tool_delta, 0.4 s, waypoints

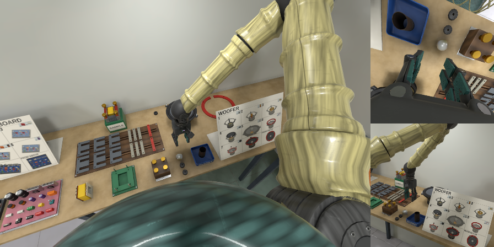R -21 714 452, -2 100 0, -93 -2 -36, 51. Base. Head -19 52. Camera 848, 0 79 62, 100 0 0

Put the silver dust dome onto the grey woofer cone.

R540529556502501500500 B500500500
